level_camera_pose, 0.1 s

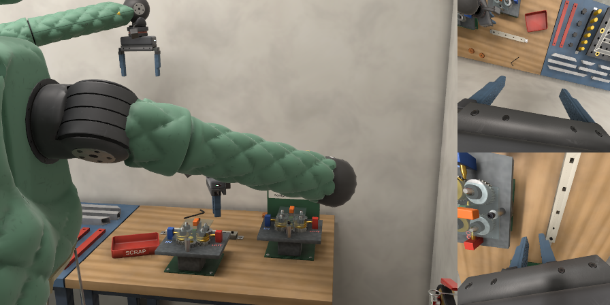R -54 602 1541, 0 100 0, -18 0 98, 22. L -304 178 1759, 0 100 0, -98 0 19, 110. Base. Camera 718, -1 26 97, 100 3 0
R486650635500600500482500598022 L424545690500600500402500519110 B500500500

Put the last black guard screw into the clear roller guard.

R493658643500600501467500594022
